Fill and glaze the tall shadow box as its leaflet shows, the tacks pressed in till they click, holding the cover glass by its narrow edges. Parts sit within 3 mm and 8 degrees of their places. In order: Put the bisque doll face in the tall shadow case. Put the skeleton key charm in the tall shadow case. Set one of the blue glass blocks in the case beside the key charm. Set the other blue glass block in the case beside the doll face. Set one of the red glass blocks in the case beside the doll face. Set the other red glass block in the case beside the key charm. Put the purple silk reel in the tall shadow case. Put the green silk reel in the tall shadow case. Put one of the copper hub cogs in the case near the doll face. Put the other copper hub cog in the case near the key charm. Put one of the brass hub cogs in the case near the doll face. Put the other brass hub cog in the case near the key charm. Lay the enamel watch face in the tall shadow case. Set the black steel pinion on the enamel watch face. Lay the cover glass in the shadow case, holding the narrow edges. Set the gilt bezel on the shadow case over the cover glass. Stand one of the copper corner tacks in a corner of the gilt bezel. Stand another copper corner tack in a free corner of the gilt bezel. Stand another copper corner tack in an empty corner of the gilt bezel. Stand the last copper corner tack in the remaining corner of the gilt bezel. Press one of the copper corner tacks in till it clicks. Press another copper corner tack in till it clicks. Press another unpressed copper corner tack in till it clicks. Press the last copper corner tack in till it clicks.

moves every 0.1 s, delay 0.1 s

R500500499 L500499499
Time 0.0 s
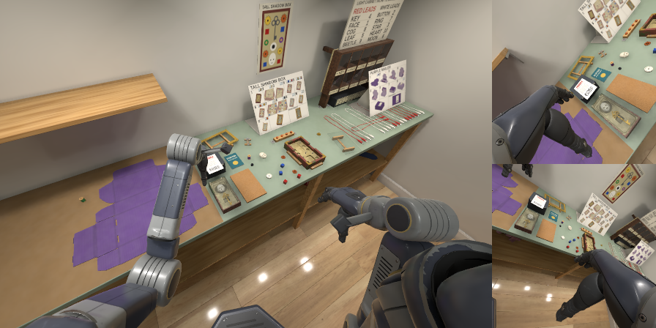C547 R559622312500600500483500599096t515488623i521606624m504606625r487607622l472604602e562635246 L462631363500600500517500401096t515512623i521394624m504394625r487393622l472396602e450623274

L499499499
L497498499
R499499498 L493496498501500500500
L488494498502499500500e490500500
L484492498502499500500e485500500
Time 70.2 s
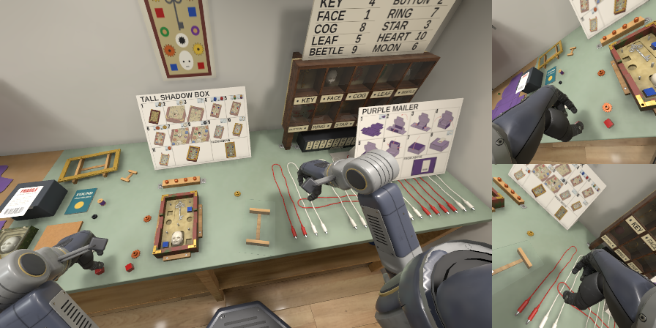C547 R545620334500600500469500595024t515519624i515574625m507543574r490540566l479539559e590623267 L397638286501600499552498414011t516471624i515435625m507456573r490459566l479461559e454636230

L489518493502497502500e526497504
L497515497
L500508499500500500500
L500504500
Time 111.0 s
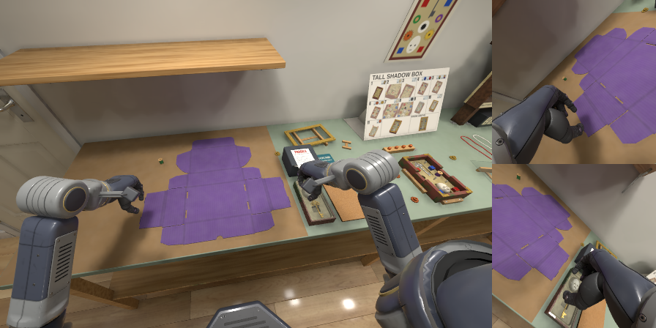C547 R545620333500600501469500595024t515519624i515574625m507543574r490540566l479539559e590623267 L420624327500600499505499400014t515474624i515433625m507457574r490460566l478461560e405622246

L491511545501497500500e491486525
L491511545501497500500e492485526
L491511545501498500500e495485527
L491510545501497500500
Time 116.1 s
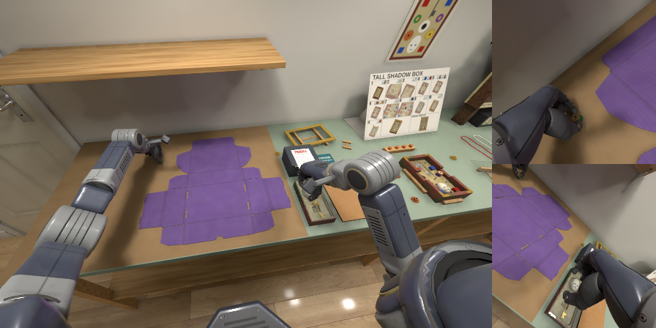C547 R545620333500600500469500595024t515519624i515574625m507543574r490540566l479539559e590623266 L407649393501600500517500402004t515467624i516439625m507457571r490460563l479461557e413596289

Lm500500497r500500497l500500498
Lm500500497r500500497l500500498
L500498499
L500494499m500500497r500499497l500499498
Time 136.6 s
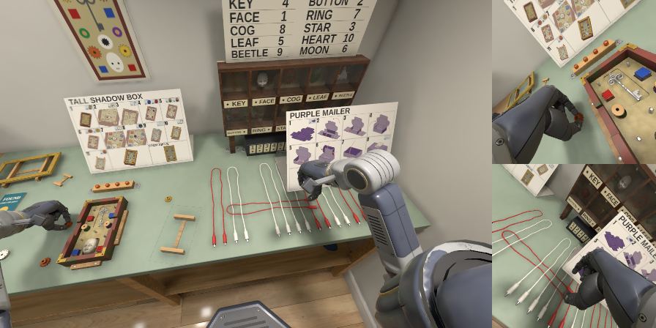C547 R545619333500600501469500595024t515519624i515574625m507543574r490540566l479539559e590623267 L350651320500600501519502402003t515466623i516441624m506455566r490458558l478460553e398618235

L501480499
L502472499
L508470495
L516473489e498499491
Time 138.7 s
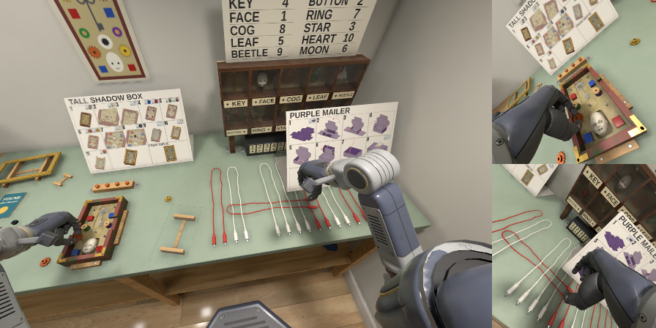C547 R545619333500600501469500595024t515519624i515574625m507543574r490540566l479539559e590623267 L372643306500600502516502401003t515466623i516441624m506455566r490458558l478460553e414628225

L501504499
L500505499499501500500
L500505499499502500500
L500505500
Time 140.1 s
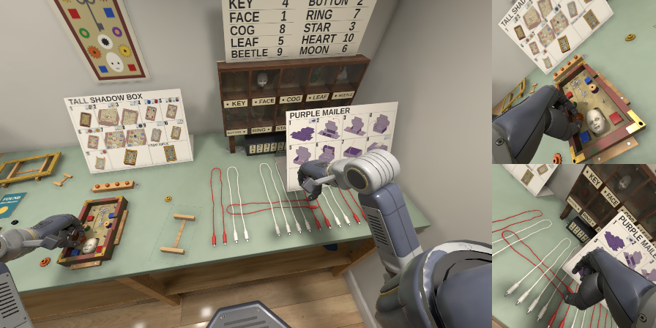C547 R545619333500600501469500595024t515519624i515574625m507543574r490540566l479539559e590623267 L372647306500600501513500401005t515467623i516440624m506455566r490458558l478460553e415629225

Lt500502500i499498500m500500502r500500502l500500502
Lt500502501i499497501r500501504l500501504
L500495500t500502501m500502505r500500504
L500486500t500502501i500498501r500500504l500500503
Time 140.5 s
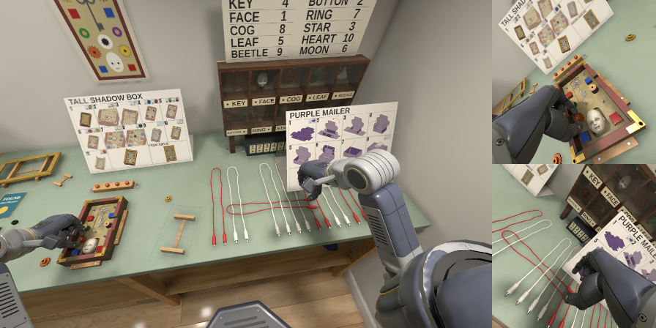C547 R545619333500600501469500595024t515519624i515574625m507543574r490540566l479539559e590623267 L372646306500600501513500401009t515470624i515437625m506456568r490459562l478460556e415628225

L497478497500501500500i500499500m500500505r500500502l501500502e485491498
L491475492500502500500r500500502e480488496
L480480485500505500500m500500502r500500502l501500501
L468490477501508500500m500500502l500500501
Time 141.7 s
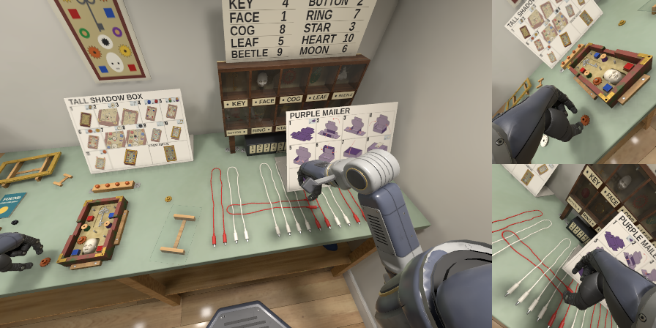C547 R545619333500600500469500595024t515519624i515574625m507543574r490540566l479539559e590623267 L351645291500600501494501400010t515471625i515435625m507457574r490460566l479461560e402620221

hold
hold
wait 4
L501503500
L501507500
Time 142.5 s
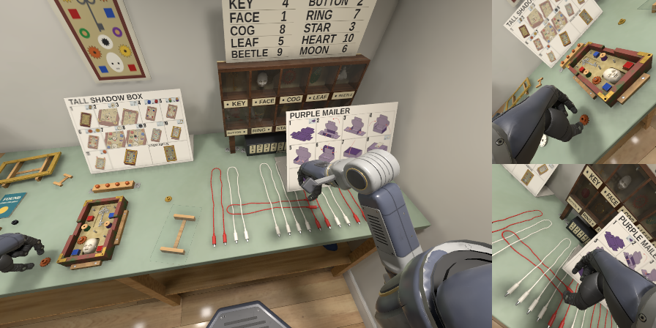C547 R545619333500600501469500595024t515519624i515574625m507543574r490540566l479539559e590623267 L351645291500600501494501400010t515471625i515435625m507457574r490460566l479461560e403620221

L501510500
L502511500e503502498
L502510500
L500507499501499500500
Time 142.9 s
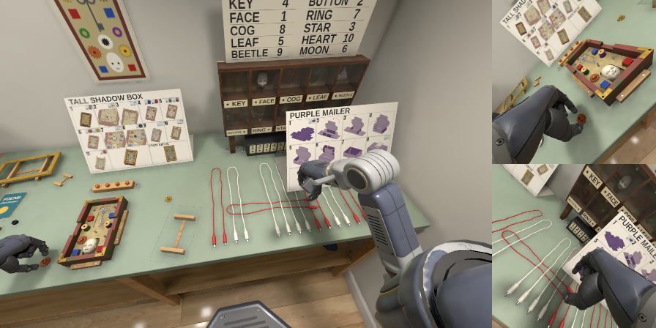C547 R545619333500600501469500595024t515519624i515574625m507543574r490540566l479539559e590623267 L351650292500600501494501400010t515471625i515435625m507457574r490460566l479461560e404621220

L500505499
L500502499500500500500
L501501499
hold
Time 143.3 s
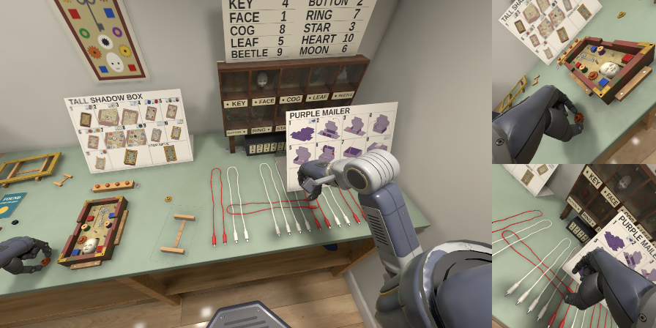C547 R545619334500600501469500595024t515519624i515574625m507543574r490540566l479539559e590623267 L351652292500600501495501400010t515471624i515435625m507457574r490460566l479461560e404622221

hold
Lt500495500i500504500
hold
Lt500495500i500504500
Lt500497499i500502499
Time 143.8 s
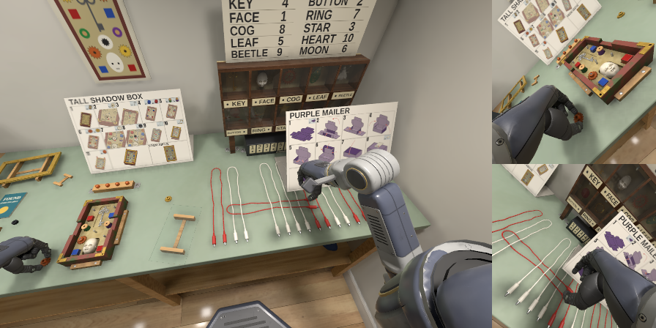C547 R545619334500600501469500595024t515519624i515574625m507543574r490540566l479539559e590623267 L351652292500600501495501400007t515469625i515438625m507457574r490460566l479461560e404622221

Lt501493498i501506498m500500497r500500498l500499498
Li501505498r500500497l501500497
Lt501493498i501505499m500500497
Lm500500497r500500497l501500497
L501500499m500500497r500500497
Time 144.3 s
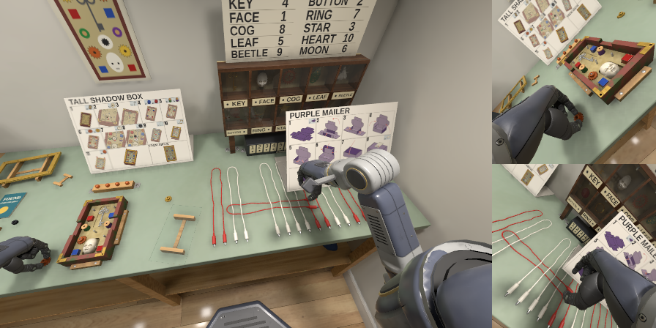C547 R545619334500600501469500595024t515519624i515574625m507543574r490540566l479539559e590623267 L351652292500600502495502400002t515465624i516441625m507456571r490460563l479461557e404622221

Lm500500497l500500498
L500500499i500504499m500500497r500499497l500499498
hold
hold
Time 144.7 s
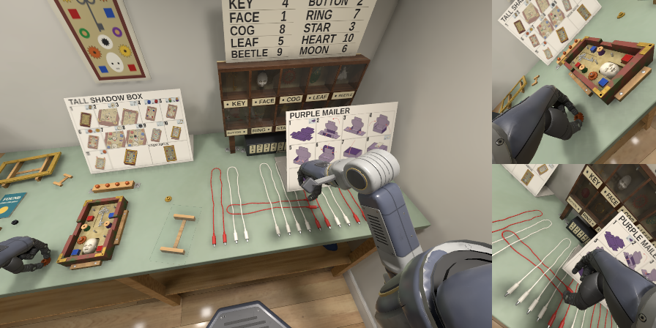C547 R545619334500600501469500595024t515519624i515574625m507543574r490540566l479539559e590623267 L351652292500600502495502400002t515465624i516441625m507456567r490459560l479460554e404622221

hold
L501495499m500500499r500499499l500499499
L501489499
L500478500
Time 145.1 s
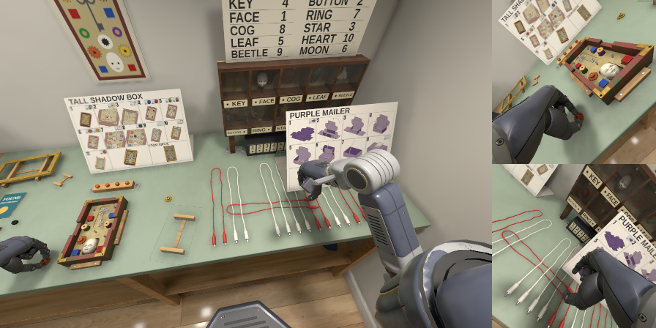C547 R545619333500600500469500595024t515519624i515574625m507543574r490540566l479539559e590623267 L351648291500600501495501400002t515465624i516441625m507456566r490458559l478459553e404621220

L502470501
L508469508501502500500
L515474518501505500500
L524485529501508499500
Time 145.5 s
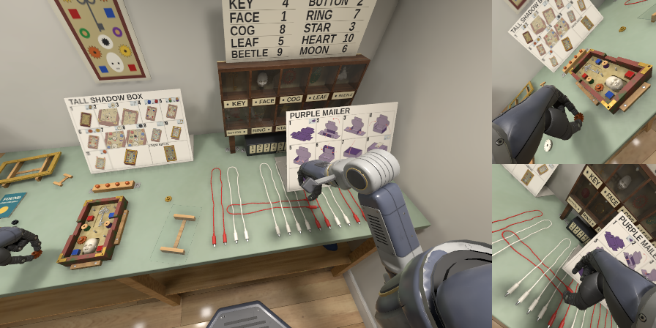C547 R545619334500600501469500595024t515519624i515574625m507543574r490540566l479539559e590623267 L355636298500600503489502401002t515465624i516441625m507456566r490458559l478459553e400618222

L530494537501510499500e494497514
L533499539502511500500e495497516
L533499539502511500500
L534499540502511499500
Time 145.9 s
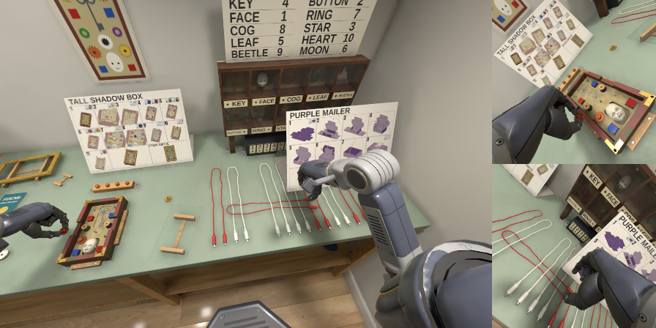C547 R545620333500600500469500595024t515519624i515574625m507543574r490540566l479539559e590623267 L368636313501600504475504403002t515465624i516441625m507456566r490458559l478459553e397617229

L533499540502510499500
L532500539502510500500
L530502537502510500500
L521509524502507500500
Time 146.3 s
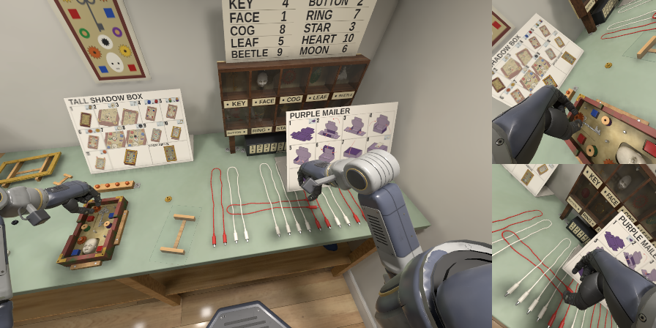C547 R545620333500600501469500595024t515519624i515574625m507543574r490540566l479539559e590623267 L382637331503600506460506409002t515465624i516441625m507456566r490458559l478459553e396615241

L511516511
L504515503501501500500
L501509499
L500504499
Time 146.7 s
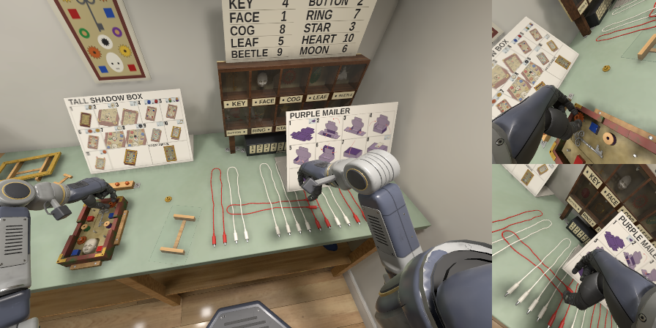C547 R545619333500600501469500595024t515519624i515574625m507543574r490540566l479539559e590623267 L385643334503600507457507410002t515465624i516441625m507456566r490458559l478459553e398617242

L500501499
L500500499
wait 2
Lt500497499i501505498
hold
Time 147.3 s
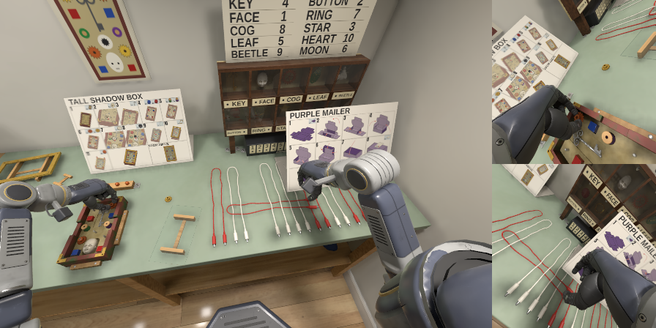C547 R545619333500600501469500595024t515519624i515574625m507543574r490540566l479539559e590623267 L384643334503600507457508410002t515465624i516441625m507456566r490458559l478459553e398617242

hold
hold
L501498499499500500500
L501500499e496497500
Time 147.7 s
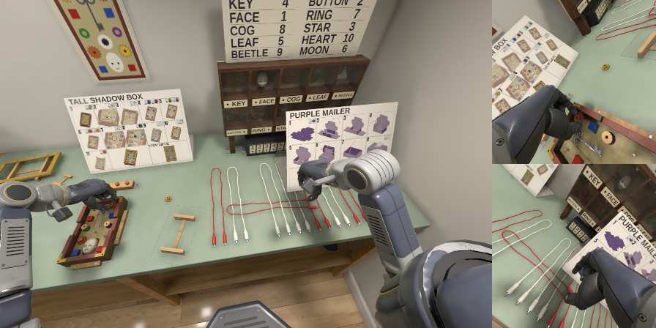C547 R545619333500600501469500595024t515519624i515574625m507543574r490540566l479539559e590623267 L385643334503600506457507410002t515466624i516442624m507456566r490458559l478459553e398617242

L501502499500501500500
L500503499
L501504499
L501503499
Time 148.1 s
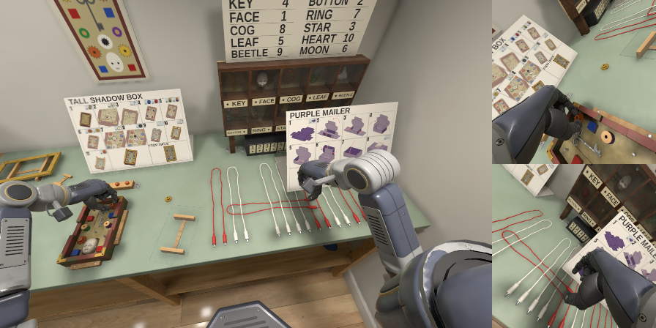C547 R545619333500600501469500595024t515519624i515574625m507543574r490540566l479539559e590623267 L385644334503600506456507410002t515466624i516442624m507456566r490458559l478459553e398617242

L501502499
L500501499
hold
hold
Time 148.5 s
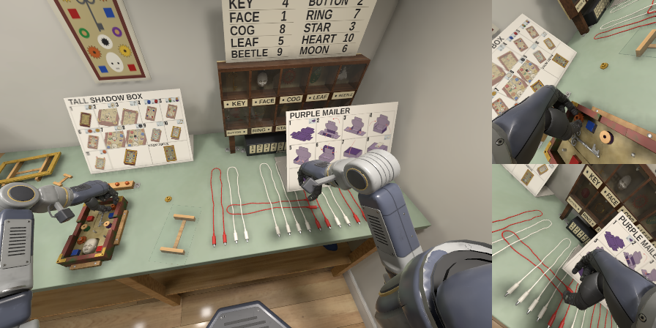C547 R545619333500600501469500595024t515519624i515574625m507543574r490540566l479539559e590623267 L385645334503600506456507410002t515466624i516441624m507456566r490458559l478459553e398617241

L500499498i500503499
Lt500499500i500501500
Lt500501500i500499500
Lt500502500i500499500
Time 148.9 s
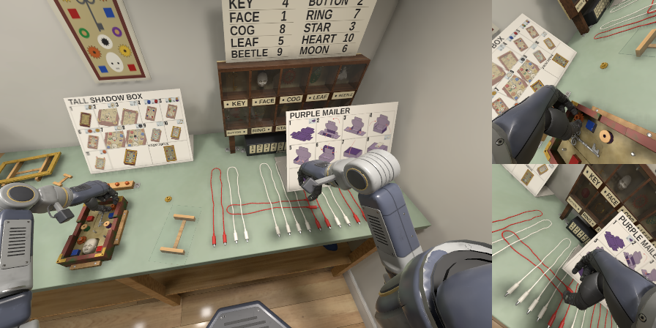C547 R545619333500600501469500595024t515519624i515574625m507543574r490540566l479539559e590623267 L385645334503600506456507410003t515466624i516440625m507456566r490458559l478459553e398617241

Lt500502500
hold
Lt500502500i500499500m500500502r500500502l500500501
L500497499i499498500m500499503r500500503l500500503
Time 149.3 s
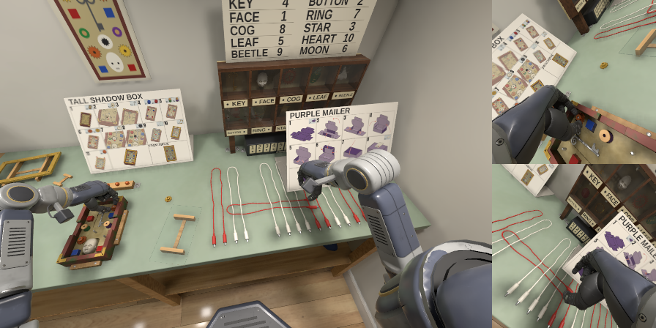C547 R545619333500600501469500595024t515519624i515574625m507543574r490540566l479539559e590623267 L385645334503600506456507410005t515468624i516440624m507456566r490458559l478459553e398617241

L500489499t500502501i499497501m500499504r500500504l500502505
L503481500m499499504r500500503
L509478501500498500500i500498501m499500502
L518480504499496500500m499500502r500500502l501500502
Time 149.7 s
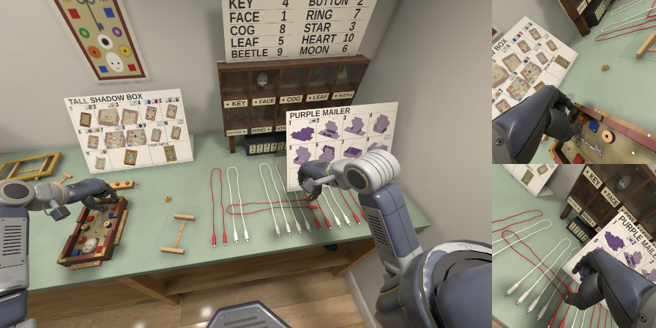C547 R545619333500600501469500595024t515519624i515574625m507543574r490540566l479539559e590623267 L386639334503600506457507410009t515470625i515436626m506455571r490459563l478461558e397616242

L532488508499494500500m500500502
L543496511498491500500r500500502
L546499512498490501500r500501501l500500501e511508506
L546499513499490501500m500501501r500501501e510506508
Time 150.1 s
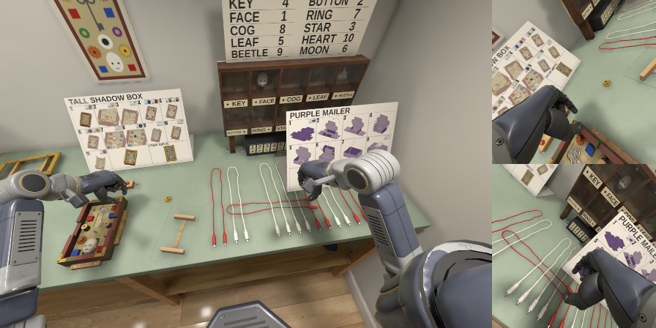C547 R545619333500600500469500595024t515519624i515574625m507543574r490540566l479539559e590623267 L400636338502600504467505406009t515470625i516436626m506455573r490459565l479461559e400619244

L546499512499490500500r500501501e511505512
L545501511499491500500m500501501e511504514
L542504511499491500500
L534509509499492500500m500500501
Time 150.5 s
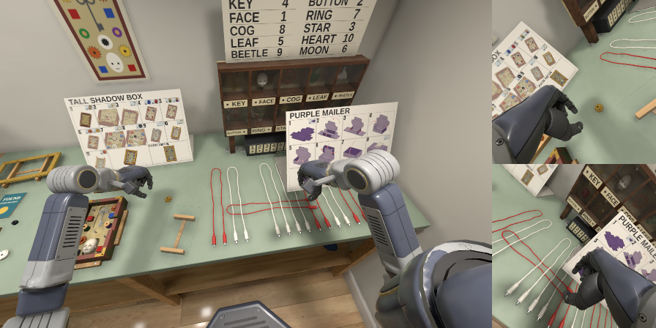C547 R545620333500600501469500595024t515519624i515574625m507543574r490540566l479539559e590623267 L420636344501600502481503402009t515470625i516436626m506456574r490460566l479461560e405621250

L519516504
L506520501500499500500
L501515499
L500508499
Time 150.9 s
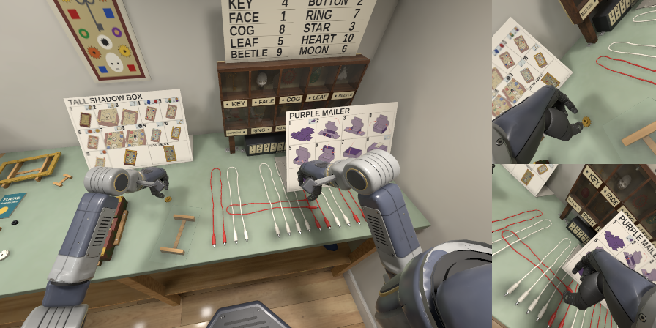C547 R545620333500600500469500595024t515519624i515574625m507543574r490540566l479539559e590623267 L427644346501600501487501401009t515470625i516436626m506456574r490460566l479461560e409624250

L500503499
L500501499
hold
hold
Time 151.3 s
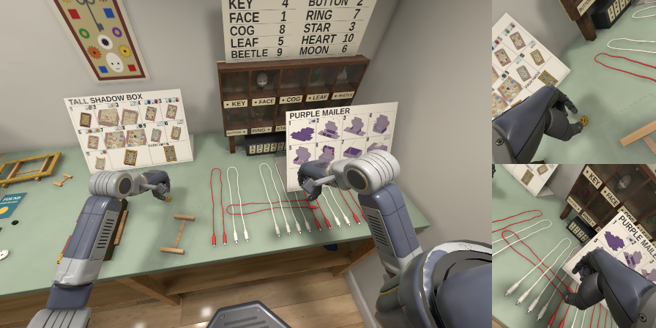C547 R545620333500600500469500595024t515519624i515574625m507543574r490540566l479539559e590623267 L427645346501600502487502401009t515470625i516436626m506456574r490460566l479461560e410624249

hold
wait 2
L499503499t500501500i499499500
L499507499
L499510499
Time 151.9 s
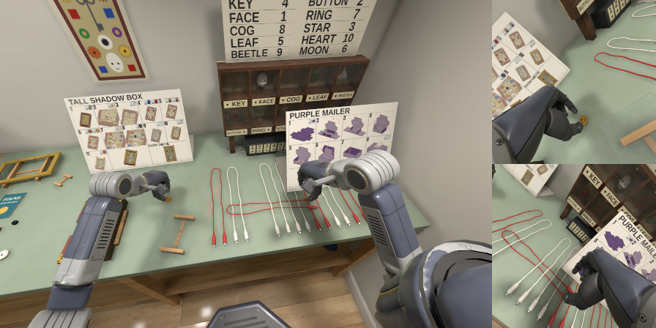C547 R545620333500600500469500595024t515519624i515574625m507543574r490540566l479539559e590623267 L427647346501600502487502401010t515471625i515435626m506456574r490460566l479461560e410625249

L500511500
L500510500500500501500
L500508499
L500505499
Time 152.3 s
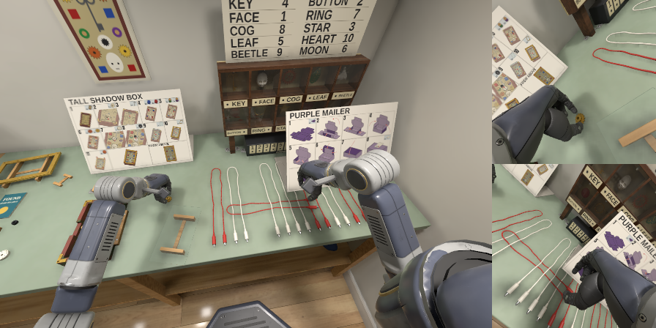C547 R545620333500600500469500595024t515519624i515574625m507543574r490540566l479539559e590623267 L427651346500600501487501401010t515471625i515435626m506456574r490460566l479461560e412626247

L500503499
hold
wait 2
Lt501494500i501507500
hold
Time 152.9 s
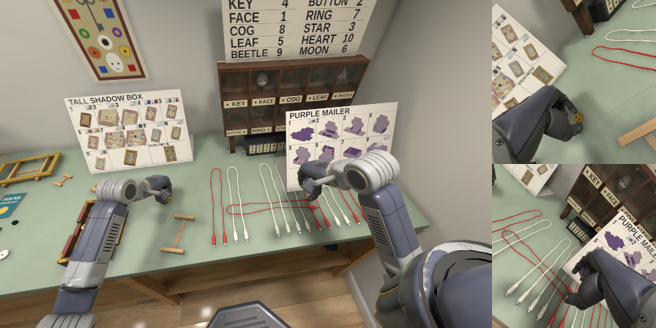C547 R545620333500600501469500595024t515519624i515574625m507543574r490540566l479539559e590623267 L427652347500600501487501401010t515471625i515435626m506456574r490460566l479461560e412626247

Li501505500
Lt501496498i501505498m500500499
Lt501493497i501508497m500500497r500500497l500500497
Lt500491497i501510497
Lt500492499m500500497l501500497
